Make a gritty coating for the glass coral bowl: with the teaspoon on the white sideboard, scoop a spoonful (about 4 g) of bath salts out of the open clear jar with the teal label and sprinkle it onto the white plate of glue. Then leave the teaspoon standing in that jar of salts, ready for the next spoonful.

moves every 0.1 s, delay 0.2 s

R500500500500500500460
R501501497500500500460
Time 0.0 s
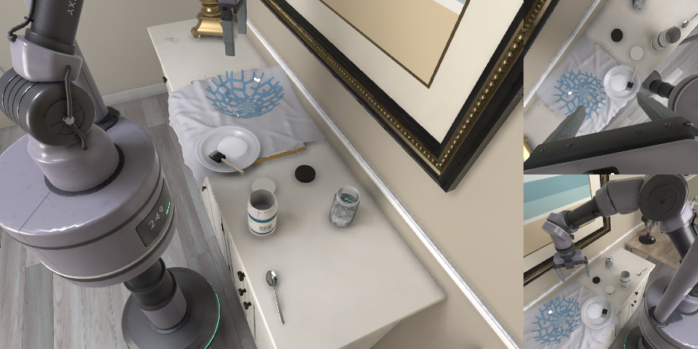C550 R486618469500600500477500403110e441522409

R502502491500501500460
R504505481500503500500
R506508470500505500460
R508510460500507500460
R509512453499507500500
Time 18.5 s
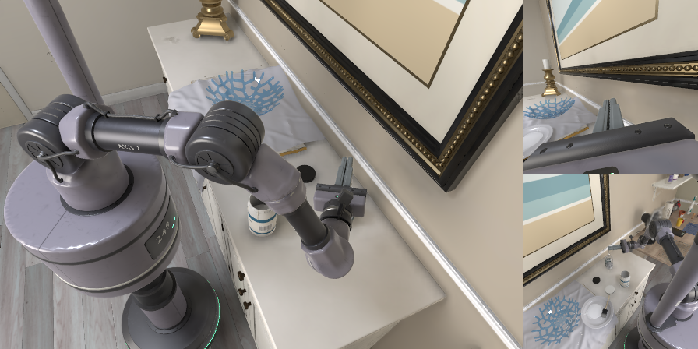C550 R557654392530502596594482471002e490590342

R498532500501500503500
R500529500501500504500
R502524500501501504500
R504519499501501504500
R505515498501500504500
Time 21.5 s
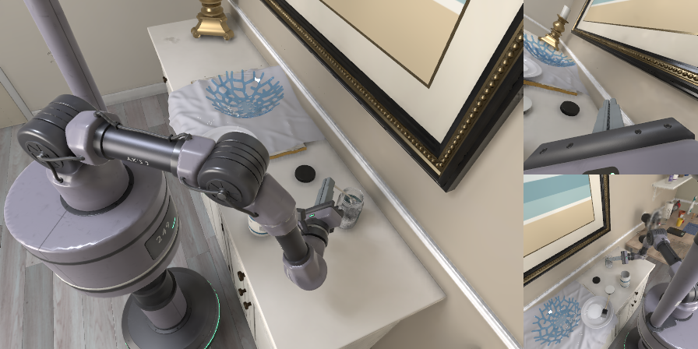C550 R549677395532504595563424482002e492603341

R490501504497499489500
R492497503497500491500
R494494502497500493500
R495491502498499495500
R497490501499499496500
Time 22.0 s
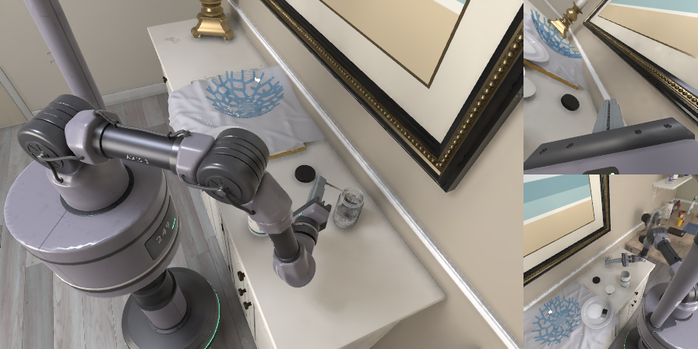C550 R544677396533504594545411488002e492601341

R499490500499500496500
R500492500
R500495500500500499500
hold
hold
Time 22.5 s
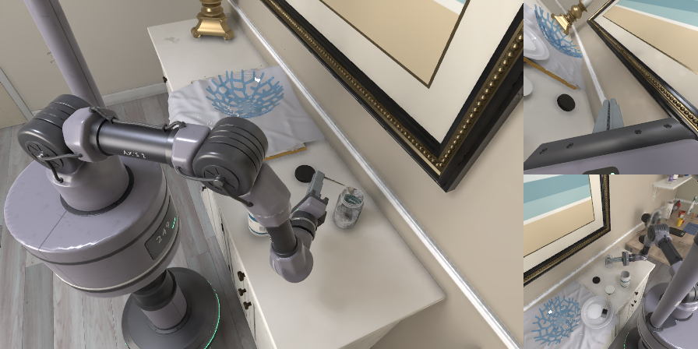C550 R543672397533504594538408490002e492596342

R500500500499500498500
R499499501498500496500
R497497502498500493500
R496496503497500491500
R495496504496500489500
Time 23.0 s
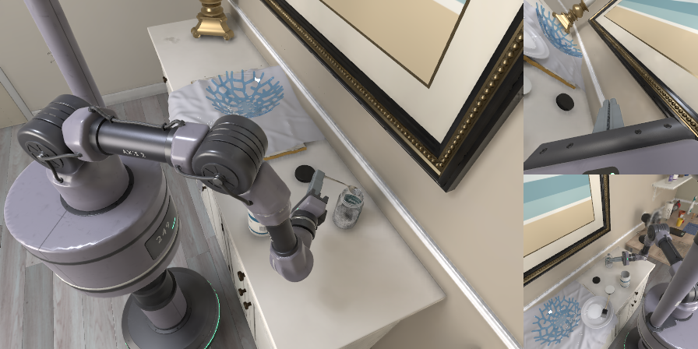C550 R543671397533504594535407492002e491595342

R494496506496499488500
R492496508496499487500
R490497510495499485500
R487497511495497484500
R482496512496493486500
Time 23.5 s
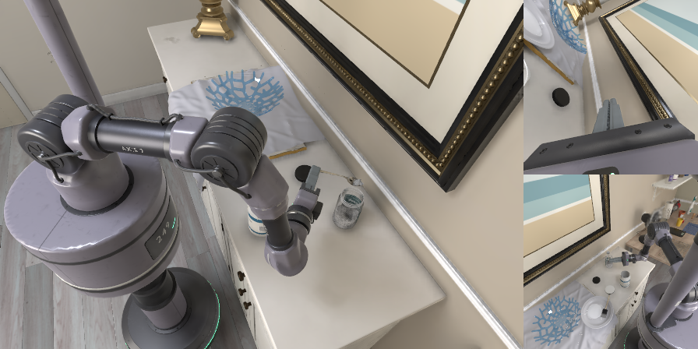C550 R540669400534504594514401499002e491592343

R476491513498490492500
R472486514499487497500
R468486514500484499500
R466488513500482500500
R468491511500481501500
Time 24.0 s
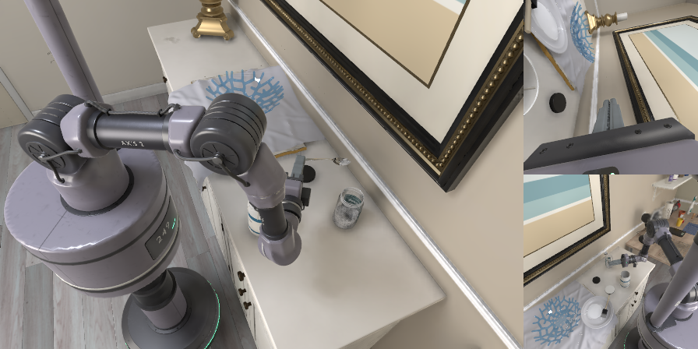C550 R529665406522503598494400505002e491587346

R470493510501481501500
R472496508501481500500
R474497507500482500500
R476499507500482500500
R477500506500481500500
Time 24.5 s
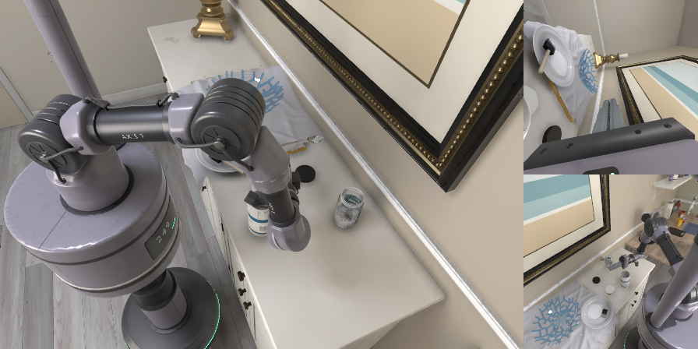C550 R512661412488503599492400502002e491584350

R479501506500481500500
R480502506500482500500
R481503507500482500500
R481504508500482500500
R482506510500482500500
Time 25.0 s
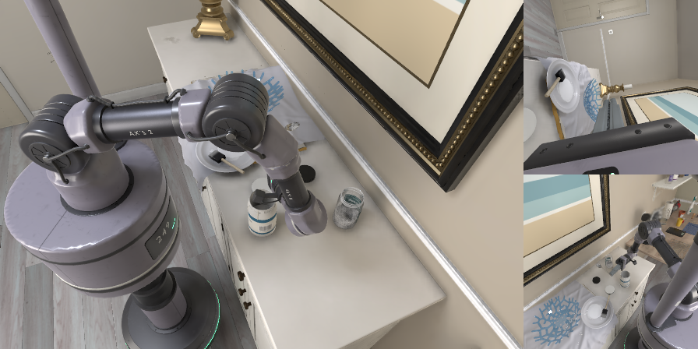C550 R499661416456503590492400500002e493588359

R482508511500482500500
R481509512500481500500
R480511514500482500500
R479515516500483500500
R478518518500484500500
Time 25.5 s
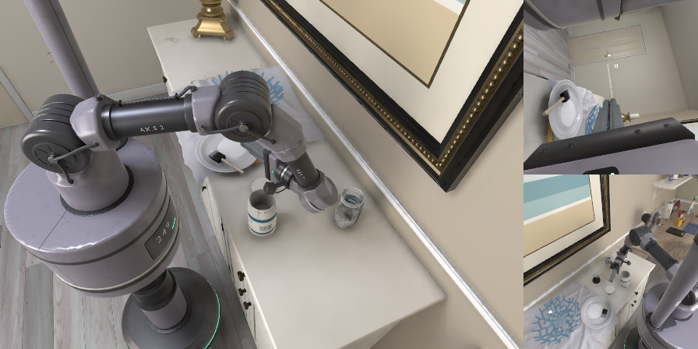C550 R489664421427504569493400497002e495595372

R476522519500486500500
R475525519500490500500
R476523517498495501500
R478520513495499502500
R481515510492500503500
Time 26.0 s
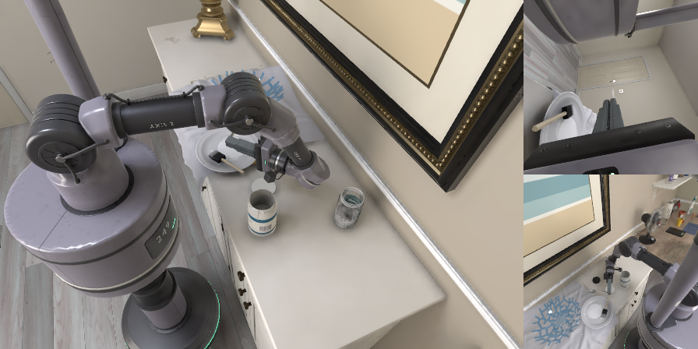C550 R476675431411503545494400495002e494607389

R485510507490500504500
R489506505490500504500
R493503504491501504500
R495501503491500504500
R496501503490500504500
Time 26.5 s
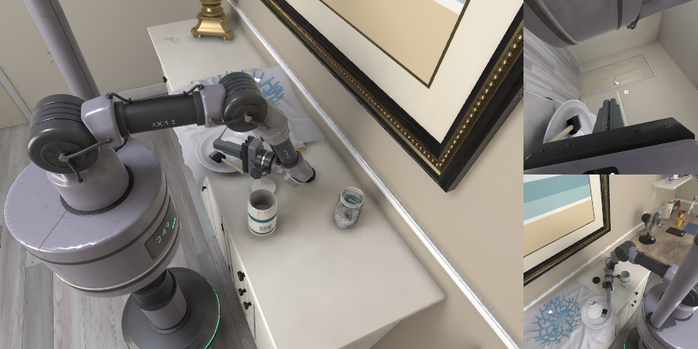C550 R467683436410503544501400510002e492610394

R498501503487500506500
R501501503485500507500
R503498504484500507500
R503494505484500508500
R502492505484500508500
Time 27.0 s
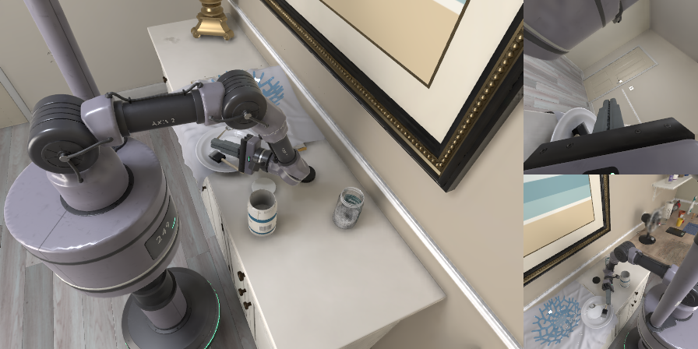C550 R465683438410504543511406532002e492610396

R502492504484500508500
R502493504485500508500
R502494504486500507500
R502495504487500506500
R502496504488500506500
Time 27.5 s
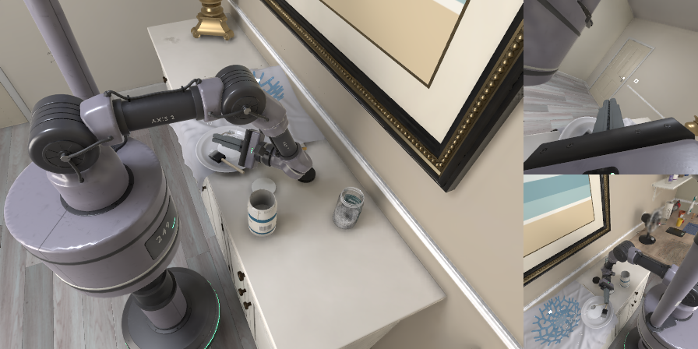C550 R466680440409504542524423559002e491608398

R502496505489500506500
R502495504489500505500
R502493504490500505500
R502492504490500505500
R502493505490500505500
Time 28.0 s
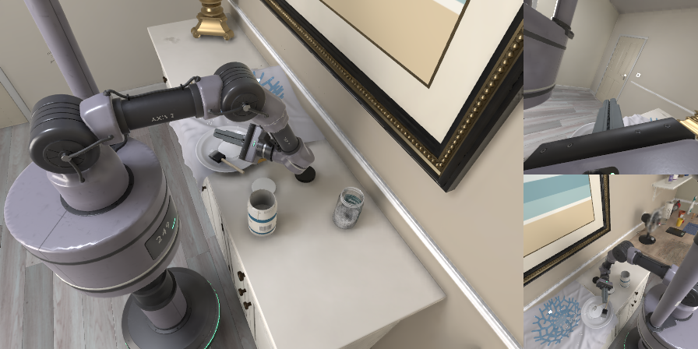C550 R468677443409504541531442575002e491607399

R502493505490500505500
R502493505489501505500
R503493506488500506500
R503493507487500507500
R503494508487500507500
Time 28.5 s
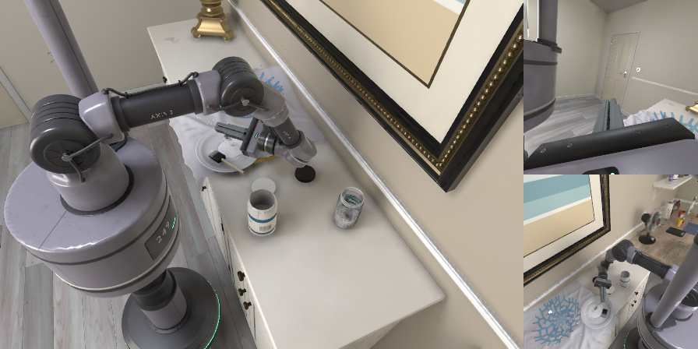C550 R469673445409503540536461585002e490605400

R504495508486500507500
R504496507487500506500
R502497504492501504500
hold
hold
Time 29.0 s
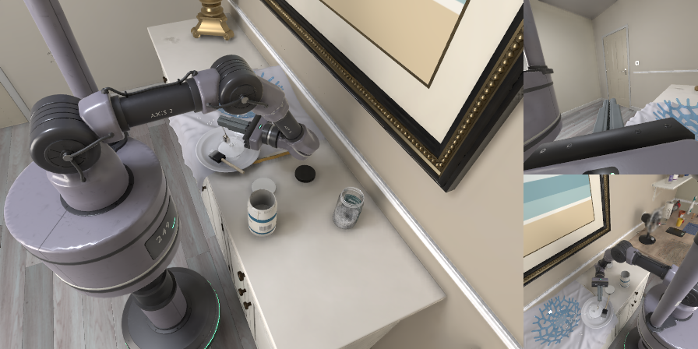C550 R471670449408502539539488591002e489605403

hold
hold
hold
hold
hold
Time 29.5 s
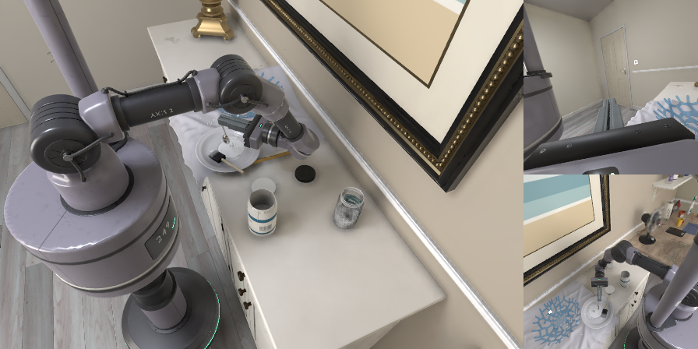C550 R471670449408502540540491591002e489605402

R500499500
R502495499500501500500
R506490496500503500500
R513482490500507499500
R521475483500511499500
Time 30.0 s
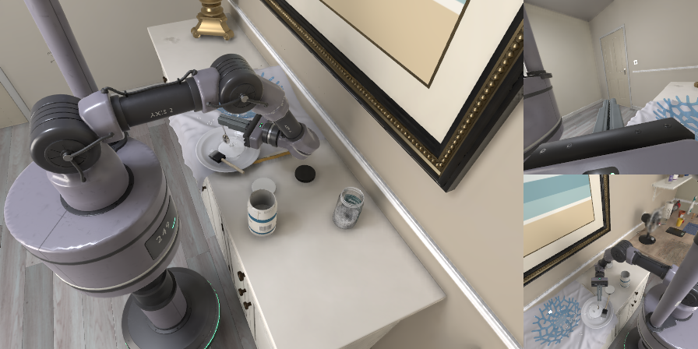C550 R471669449409502541540491591002e489604402

R529472477500515500500
R535473473501517500500
R539477472501518499500
R540481472501518499500
R540483472501518499500
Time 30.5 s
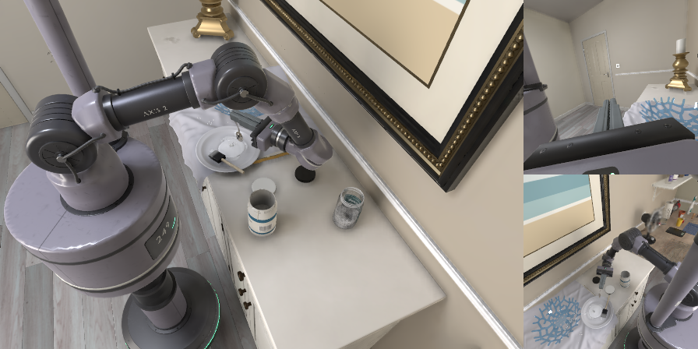C550 R484656440421503561560490579002e492590387

R541485472501519499500
R541488472501519499500
R540489473501519499500
R540491474501519499500
R541492474501519499500
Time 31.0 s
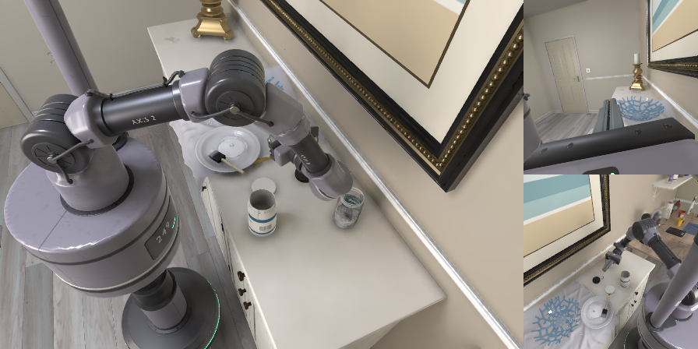C550 R507647424447504585584488553002e493583367

R541493475501519499500
R540494475500519499500
R540496476500520499500
R540497476501520499500
R540498477501520499500
